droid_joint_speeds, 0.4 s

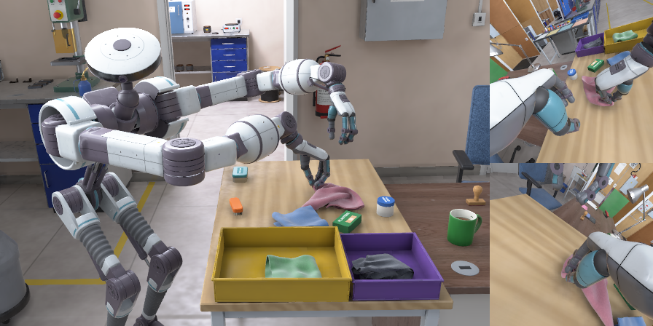R joints 125 -7 -91 87 56 -67 60, 652 425 47, 3 2 -100, 75 66 3, 0, tips 21 49 153, 31 65 155, 6 63 154. L joints 142 90 -94 98 108 -67 -10, 655 570 175, -5 -16 -99, -94 34 0, 42, tips 21 -27 153, 30 -89 155, 6 -90 154. Torso joints 281. Base. Camera 1523 -931 757, -62 69 -37, 75 66 -3

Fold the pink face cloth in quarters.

[0.08, 0.03, 0.05, 0.06, 0.05, -0.05, 0.04, 1.00, 0.000, 0.000, 0.000, 0.000, 0.000, 0.000, 0.000, 0.000, 0.000, 0.00, 0.00, 0.00, 0.00, 0.00, 0.00, 0.00, 0.64, 0.000, 0.000, 0.000, 0.000, 0.000, 0.000, 0.000, 0.000, 0.000, 0.001, 0.000, 0.000, 0.000]
